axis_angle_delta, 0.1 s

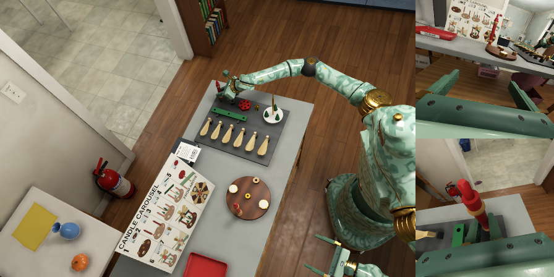R 773 -492 78, 73 -28 -63, -37 -93 0, 17. L 432 288 17, 87 -47 -17, -47 -88 3, 110. Base. Camera 598 398 1263, 18 -46 -87, -98 1 -20

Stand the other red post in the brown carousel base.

right position: 0.1 0.0 1.3; gripper: 0.0
base: 0.0 0.0 0.0
